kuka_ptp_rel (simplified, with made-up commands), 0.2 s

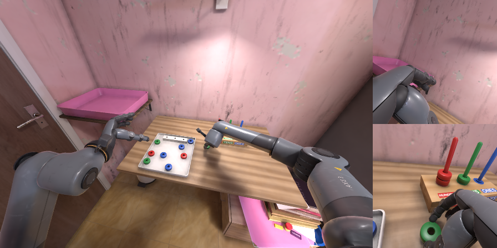R joints 56 54 -62 80 -143 64 -70, 687 -225 28, 29 25 -92, 59 -81 -4, 18, tips 15 22 123, 26 70 124, 6 44 70, -13 40 61. L joints 6 29 6 142 -154 63 -106, 520 116 333, 61 -68 -42, -80 -52 -30, 96, tips 17 13 122, 29 -106 124, 6 -107 125, -18 -107 121. Torso joints 631. Camera 138 -12 603, 81 -11 -58, -13 -99 0

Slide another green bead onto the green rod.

R: PTP_REL {A1 1.70, A2 2.32, A3 1.53, A4 1.27, A5 2.78, A6 2.66, A7 -0.66}
R: GRIP(3.9)
R: SET_middle({middle_x 0.0, middle_y 0.1, middle_z -2.8})
R: SET_ring({ring_x -0.1, ring_y 0.0, ring_z -2.7})
L: PTP_REL {A1 0.05, A2 -0.01, A3 -0.05, A4 -0.03, A5 -0.04, A6 0.02, A7 0.01}
